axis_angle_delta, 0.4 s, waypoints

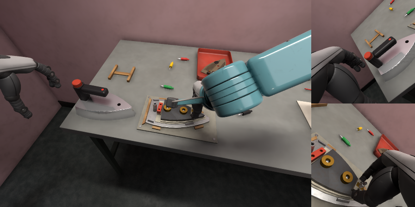R 464 -152 848, 0 2 -100, 96 -30 0, 10, tips 15 29 124, 15 65 125, 7 45 63. L 480 244 938, 0 0 -100, -96 29 0, 84, tips 15 3 124, 24 -96 125, 7 -97 125. Base. Camera 212 -8 1205, 63 -7 -77, -10 -99 0

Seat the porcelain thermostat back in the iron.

right position: 0.0 0.0 0.1; gripper: 1.6; thumb: 0.0 -0.3 0.0; index: 0.0 0.3 0.0; middle: 0.0 0.0 0.0
left position: 0.0 0.0 0.0; gripper: 8.4; thumb: 0.0 0.1 0.0; index: 0.0 0.0 0.0; middle: 0.0 0.0 0.0
base: 0.0 0.0 0.0
